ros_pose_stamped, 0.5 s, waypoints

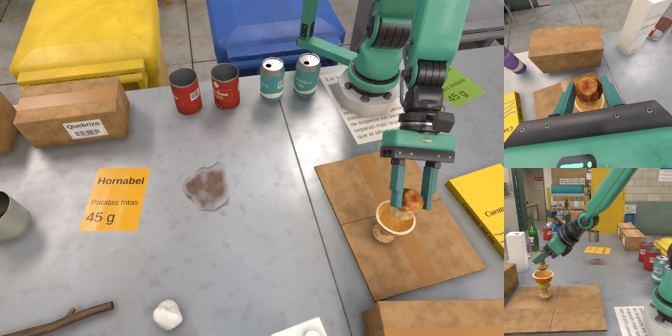R 388 213 169, 70 38 -61, 58 -79 17, 46. Camera 771 146 681, -45 -33 -83, -58 82 -1
pose: {position: {x: 0.3877, y: 0.2127, z: 0.1685}, orientation: {x: -0.839, y: -0.315, z: -0.439, w: 0.063}}
gripper: {position: 0.0458}

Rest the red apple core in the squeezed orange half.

pose: {position: {x: 0.3885, y: 0.2133, z: 0.1504}, orientation: {x: -0.839, y: -0.315, z: -0.440, w: 0.063}}
gripper: {position: 0.0425}
